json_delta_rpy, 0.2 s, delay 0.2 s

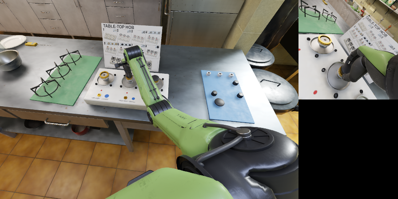R 690 -171 134, 0 0 -100, 100 -4 0, 35, tips 15 21 125, 24 71 125, 6 71 126, -10 42 56. Base. Head -26 54. Camera 116 -32 672, 52 -25 -81, -44 -90 0

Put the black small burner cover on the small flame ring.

{"arm": {"position": {"x": 0.4, "y": 0.0, "z": -4.8}, "grip": 0.21}}
